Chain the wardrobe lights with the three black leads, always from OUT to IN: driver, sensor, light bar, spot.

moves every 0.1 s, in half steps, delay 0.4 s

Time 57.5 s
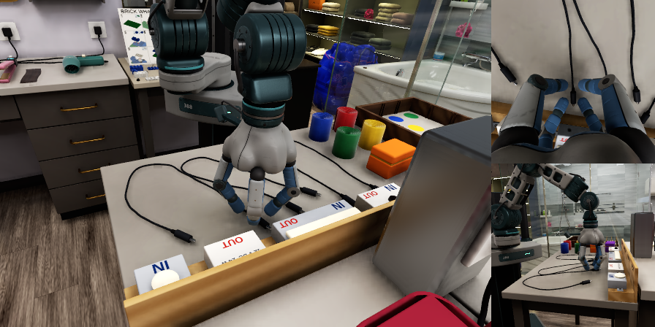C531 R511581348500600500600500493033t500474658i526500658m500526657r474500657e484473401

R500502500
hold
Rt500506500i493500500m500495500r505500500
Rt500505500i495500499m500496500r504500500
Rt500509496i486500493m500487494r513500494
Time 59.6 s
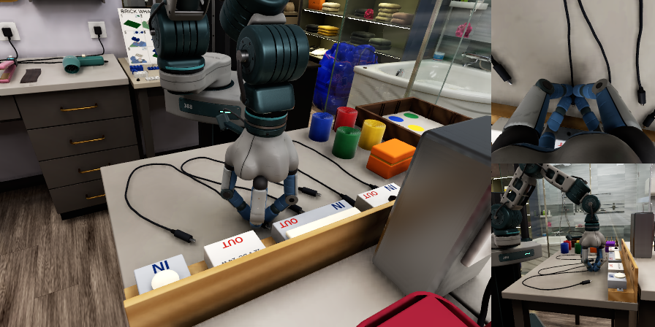C531 R512583348500600500600500493011t500487656i512500655m500517656r483500656e485475399

Rr505500498
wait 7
R500498500
hold
R500498500
R500496500
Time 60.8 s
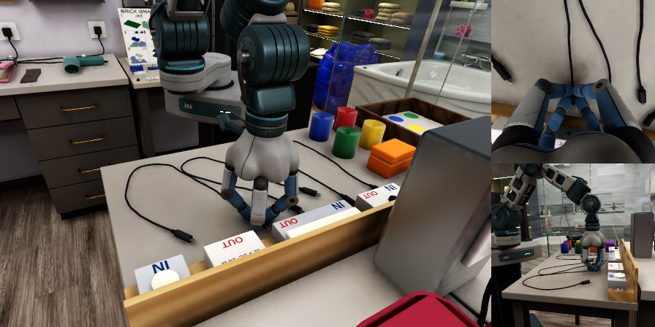C531 R512583347500600500600500494011t500487655i512500655m500517656r483500656e485475399

hold
R499496502i498500499r504500498
R500496500t500502500i497500499m500496498r505500498
R500496500t500502499i495500498m500494497r506500497
R500496500t500503499i495500498m500493497r507500497
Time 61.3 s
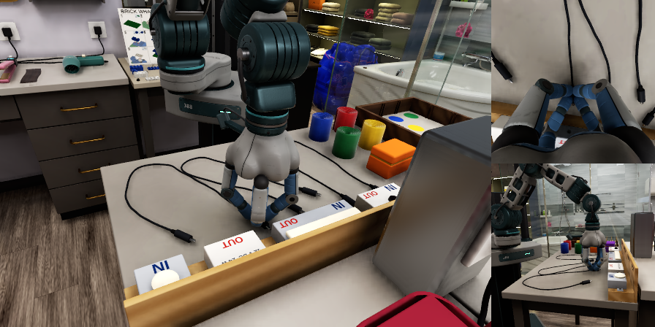C531 R512583347500600500600500494008t500487655i512500655m500515655r485500656e485475399

Rt500503498i494500497m500492496r508500496
R500498500t500504498i493500496m500491495r510500495
Rt500502499i496500498m500494497r507500497
Rt500497501i502500501m500501500r501500500
Rm500501500
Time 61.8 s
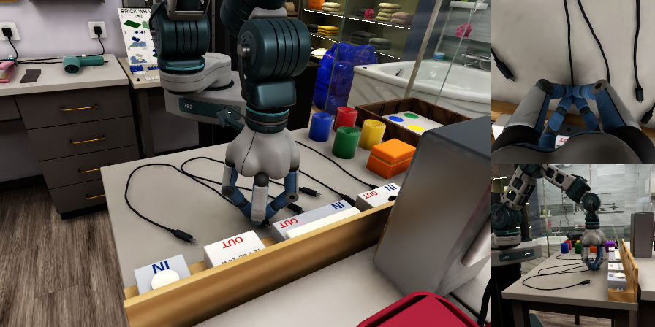C531 R512582347500600500600500494007t500488655i510500655m500514656r486500656e485474399

Rt500498501i502500501m500499500
Rt500506497i491500495m500490495r510500495
Rt500511494i484500490m500483490r516500490
R500498500500502500500t500499502i501500502m500502502r499500502
R502492501500506500500t500499503i502500503m500502503r498500503
R503486499500512500500i501500503
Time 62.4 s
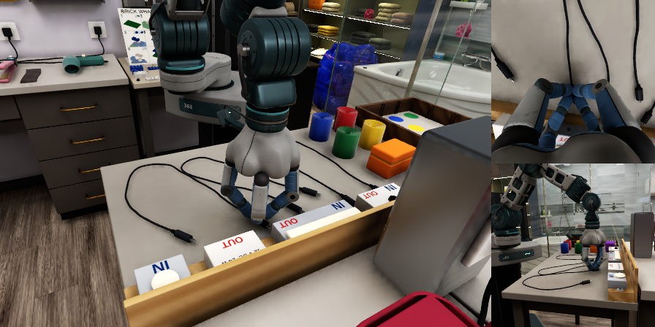C531 R512581347500600500600500494010t500486656i512500655m500515656r486500656e485474399

R505478498500518500500t500504500i498500501m500498501r502500501
R508472498500522500500t500505500i496500501m500496501r504500501
R505480498500516500500t500506500i495500500
R503492499t500506500i494500500m500495500r505500500
R500498500500502500500t500506499m500493499r506500499
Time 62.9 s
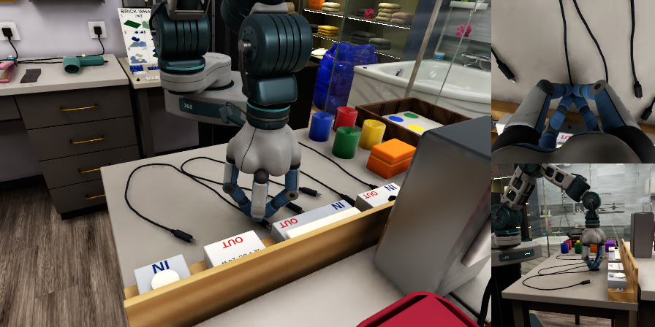C531 R512580347500600500599500489008t500487658i512500657m500514657r487500657e485474400

R500500500t500508496i491500496m500492496r508500496
Rt500508496m500492496r509500496
R500500500r508500496
Rm500491496r509500496
R496500503500494500500t500503497i496500496m500496497r504500497
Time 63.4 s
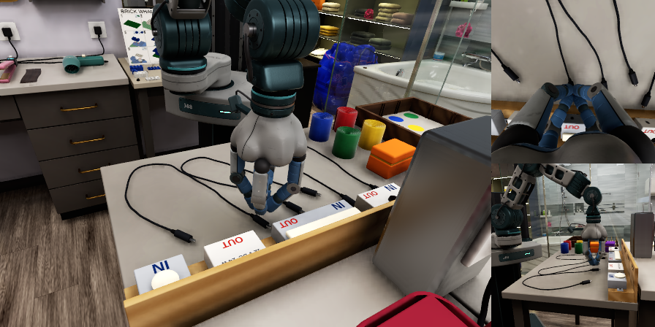C531 R514576347500600500597500478004t500489660i511500660m500512659r489500659e485473401

R494500503500486500500t500493498i507500498m500505498r494500498
R491500504500484500500t500484499i515500498m500513498r485500498
R491500504500484500500t500485499i516500499m500513499r485500499
R494500503500486500500t500490499i511500500
R496500503500490500500t500497499
R497500501500494500500
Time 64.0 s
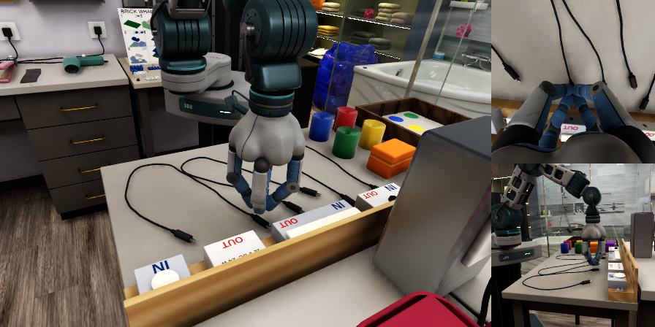C531 R513576347500600500599500484009t500486658i513500658m500514658r487500658e485472402

Rt500501500
hold
hold
hold
hold
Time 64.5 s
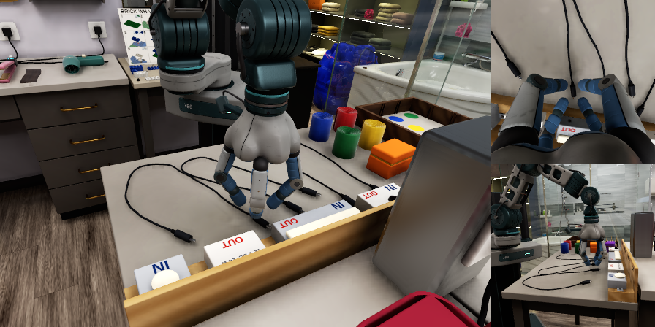C531 R511576348500600500600500493033t500473657i526500658m500525657r474500657e484472402

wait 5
R499514502500492500500
R497528501500484500500
R497530501500488500500
R497524501500494500500
R499518502
R500512500
R500506500
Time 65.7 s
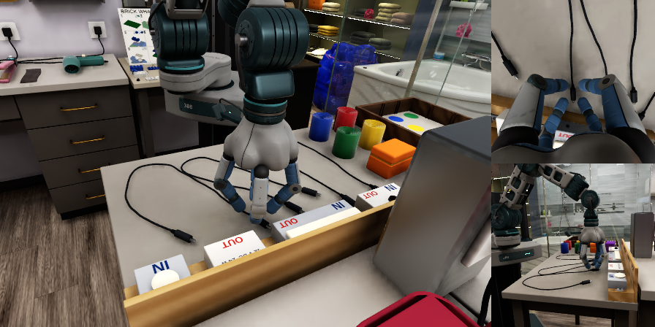C531 R511580348500600500600500500032t500474657i526500658m500526657r474500657e484473401

hold
hold
Rt500505500i495500500m500494500r506500500
Rt500510500m500490500r511500500
Rt500505500i494500500m500495500r507500500
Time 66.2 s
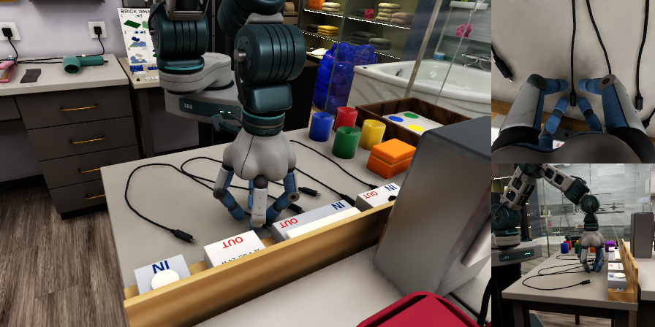C531 R511583348500600500600500502032t500474657i526500658m500526657r474500657e485475399

Rt500505500i494500500m500495500r505500500
Rt500503500i494500500m500500499r500500499
Rt500503499i496500498m500495498r506500498
Rt500508495i487500492m500484492r517500492
Rt500514491i479500486m500475486r526500485
Rt500512493
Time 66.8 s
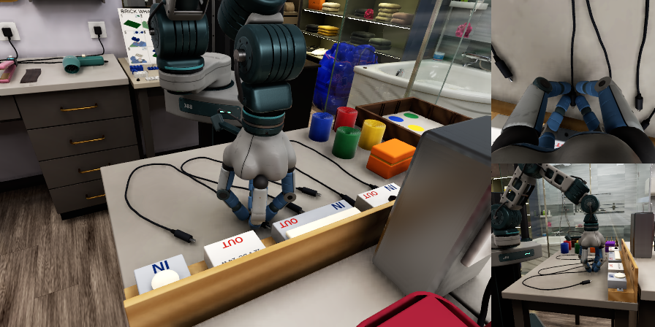C531 R511583348500600500600500502018t500482657i519500658m500519658r481500658e485475399

Rt500505497i490500494m500481489r520500488
Rt500506497i489500494m500481489r520500488
R501500498i488500493m500479488r521500488
R504500497t500507496i487500492m500478487r523500486
R504500497t500508495i486500491m500477486
R504500497i485500490m500476485r525500484
